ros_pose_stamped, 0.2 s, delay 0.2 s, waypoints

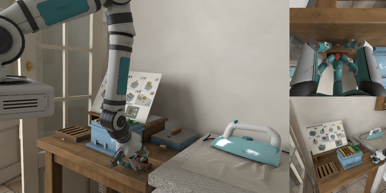R 519 -19 839, 60 18 -78, 43 74 51, 34, tips 0 -38 146, 37 -12 147, 9 13 146, 12 -17 93, -16 -5 146. Base. Camera -25 -698 1227, 63 76 -15, 77 -63 5
pose: {position: {x: 0.5190, y: -0.0189, z: 0.8388}, orientation: {x: 0.300, y: 0.894, z: 0.194, w: 0.272}}
gripper: {position: 0.0342}
thumb: {thumb_x: 0.0000, thumb_y: -0.0384, thumb_z: 0.1464}
index: {index_x: 0.0371, index_y: -0.0120, index_z: 0.1465}
middle: {middle_x: 0.0093, middle_y: 0.0130, middle_z: 0.1461}
ring: {ring_x: 0.0123, ring_y: -0.0170, ring_z: 0.0934}
little: {little_x: -0.0159, little_y: -0.0051, little_z: 0.1463}
base: {forward: 0.0000, left: 0.0000, turn_left: 0.000}

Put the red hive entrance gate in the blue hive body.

pose: {position: {x: 0.5190, y: -0.0189, z: 0.8408}, orientation: {x: 0.304, y: 0.891, z: 0.197, w: 0.274}}
gripper: {position: 0.0306}
thumb: {thumb_x: 0.0000, thumb_y: -0.0384, thumb_z: 0.1468}
index: {index_x: 0.0373, index_y: -0.0118, index_z: 0.1466}
middle: {middle_x: 0.0055, middle_y: 0.0083, middle_z: 0.1438}
ring: {ring_x: 0.0123, ring_y: -0.0171, ring_z: 0.0931}
little: {little_x: -0.0095, little_y: -0.0028, little_z: 0.1433}
base: {forward: 0.0000, left: 0.0002, turn_left: 0.000}
